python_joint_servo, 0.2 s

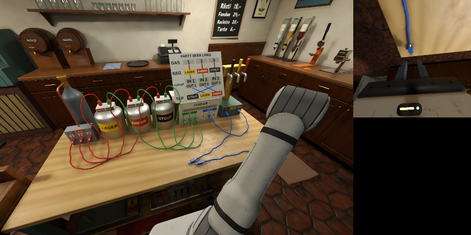R joints 59 34 87 -26 35 49, 365 -621 876, 1 -50 -87, 100 1 0, 27. Torso joints 350. Base. Camera 8 128 1396, 78 -20 -60, -24 -97 0
arm.servo_j([1.033, 0.599, 1.517, -0.454, 0.609, 0.853])
arm.gripper.move(0.027)
torso.move(0.350)
base.move(0.000, 0.000, 0.000)

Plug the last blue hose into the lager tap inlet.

arm.servo_j([1.033, 0.607, 1.522, -0.470, 0.596, 0.867])
